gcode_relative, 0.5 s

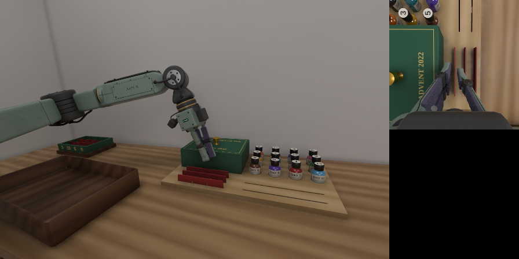R 677 -362 83, -4 -34 -94, -99 10 0, 14. Base. Camera 143 -510 293, 92 31 -23, 31 -95 -6

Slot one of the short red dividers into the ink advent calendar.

G91 G1 X-0.9 Y-0.3 Z-33.7
